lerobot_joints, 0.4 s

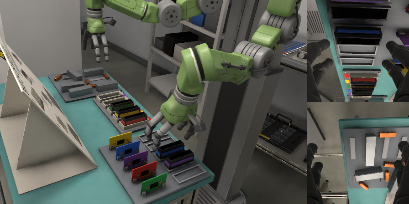R joints 20 -22 79 55 122 145 12, 451 -334 97, 0 0 -100, 0 100 0, 126, tips 18 -74 147, 18 74 147, -18 74 147, -18 -74 147. L joints 15 -17 66 58 137 145 -68, 473 237 64, 0 -25 -97, 100 -1 0, 91, tips 18 53 147, 18 -53 147, -18 -53 146, -18 53 147. Torso joints 784. Base. Camera 890 718 542, -51 -70 -51, -84 54 10
{"right_j1.pos": 20.2, "right_j2.pos": -22.4, "right_j3.pos": 79.2, "right_j4.pos": 54.5, "right_j5.pos": 122.4, "right_j6.pos": 144.9, "right_j7.pos": 12.1, "right_grip.pos": 100, "right_thumb_x.pos": 18.4, "right_thumb_y.pos": -73.8, "right_thumb_z.pos": 146.7, "right_index_x.pos": 18.4, "right_index_y.pos": 73.7, "right_index_z.pos": 146.7, "right_middle_x.pos": -18.4, "right_middle_y.pos": 73.7, "right_middle_z.pos": 146.7, "right_ring_x.pos": -18.4, "right_ring_y.pos": -73.7, "right_ring_z.pos": 146.7, "left_j1.pos": 14.6, "left_j2.pos": -16.6, "left_j3.pos": 66.4, "left_j4.pos": 58.3, "left_j5.pos": 137.4, "left_j6.pos": 144.7, "left_j7.pos": -67.7, "left_grip.pos": 72, "left_thumb_x.pos": 18.4, "left_thumb_y.pos": 53.4, "left_thumb_z.pos": 146.6, "left_index_x.pos": 18.4, "left_index_y.pos": -53.5, "left_index_z.pos": 147.1, "left_middle_x.pos": -18.4, "left_middle_y.pos": -52.7, "left_middle_z.pos": 146.3, "left_ring_x.pos": -18.4, "left_ring_y.pos": 53.0, "left_ring_z.pos": 146.6, "t1.pos": 784.1, "forward.pos": 0.0, "left.pos": 0.0, "turn_left.pos": 0.0}

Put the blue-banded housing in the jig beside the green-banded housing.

{"right_j1.pos": 20.2, "right_j2.pos": -22.4, "right_j3.pos": 79.2, "right_j4.pos": 54.5, "right_j5.pos": 122.4, "right_j6.pos": 144.9, "right_j7.pos": 12.1, "right_grip.pos": 100, "right_thumb_x.pos": 18.4, "right_thumb_y.pos": -73.8, "right_thumb_z.pos": 146.7, "right_index_x.pos": 18.4, "right_index_y.pos": 73.6, "right_index_z.pos": 146.7, "right_middle_x.pos": -18.4, "right_middle_y.pos": 73.6, "right_middle_z.pos": 146.7, "right_ring_x.pos": -18.4, "right_ring_y.pos": -73.6, "right_ring_z.pos": 146.7, "left_j1.pos": 14.4, "left_j2.pos": -15.6, "left_j3.pos": 62.5, "left_j4.pos": 59.2, "left_j5.pos": 140.0, "left_j6.pos": 141.0, "left_j7.pos": -65.7, "left_grip.pos": 72, "left_thumb_x.pos": 18.4, "left_thumb_y.pos": 54.0, "left_thumb_z.pos": 146.6, "left_index_x.pos": 18.4, "left_index_y.pos": -53.2, "left_index_z.pos": 147.1, "left_middle_x.pos": -18.4, "left_middle_y.pos": -53.0, "left_middle_z.pos": 146.3, "left_ring_x.pos": -18.4, "left_ring_y.pos": 52.8, "left_ring_z.pos": 146.5, "t1.pos": 784.2, "forward.pos": -0.1, "left.pos": 0.2, "turn_left.pos": 0.0}
